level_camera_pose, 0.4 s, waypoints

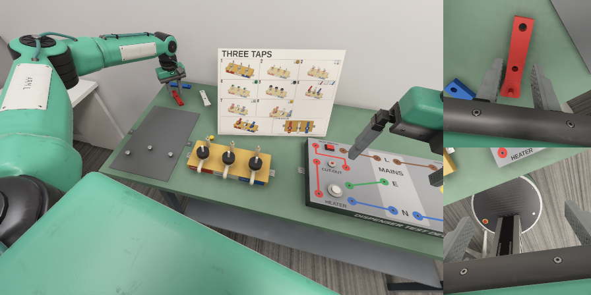R 286 259 166, 0 100 0, 90 0 -43, 110. L -209 514 714, 1 100 -1, -88 0 -48, 34. Base. Head 25 52. Camera 547, 0 79 61, 100 0 0
R571565291500600500590500457110 L448628428501600499412500452034 B500500500 E500500

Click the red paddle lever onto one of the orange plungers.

L448629429501600500412501452034 E498499
